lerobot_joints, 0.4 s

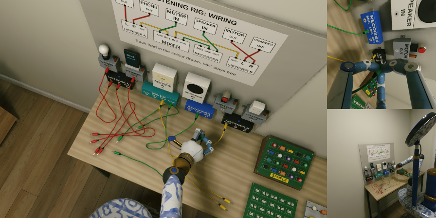R joints -73 -26 -77 133 56 -25 -39, 552 -132 238, 86 -19 -47, 27 -63 73, 8, tips 0 -14 132, 7 4 131, -12 6 132. Torso joints 461. Base. Camera 199 -92 1282, 35 13 -93, 38 -92 1
{"j1.pos": -73.1, "j2.pos": -26.4, "j3.pos": -76.6, "j4.pos": 133.3, "j5.pos": 56.4, "j6.pos": -24.6, "j7.pos": -39.0, "grip.pos": 5, "thumb_x.pos": 0.0, "thumb_y.pos": -13.7, "thumb_z.pos": 131.9, "index_x.pos": 7.2, "index_y.pos": 4.1, "index_z.pos": 131.1, "middle_x.pos": -12.2, "middle_y.pos": 5.8, "middle_z.pos": 131.8, "t1.pos": 460.7, "forward.pos": 0.0, "left.pos": 0.0, "turn_left.pos": 0.0}

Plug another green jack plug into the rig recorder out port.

{"j1.pos": -112.7, "j2.pos": -32.1, "j3.pos": -107.6, "j4.pos": 123.7, "j5.pos": 62.0, "j6.pos": -40.0, "j7.pos": -45.4, "grip.pos": 0, "thumb_x.pos": -1.0, "thumb_y.pos": -2.7, "thumb_z.pos": 123.9, "index_x.pos": 5.5, "index_y.pos": 2.8, "index_z.pos": 130.4, "middle_x.pos": -0.9, "middle_y.pos": -6.7, "middle_z.pos": 119.8, "t1.pos": 460.0, "forward.pos": -0.1, "left.pos": 0.0, "turn_left.pos": 0.0}
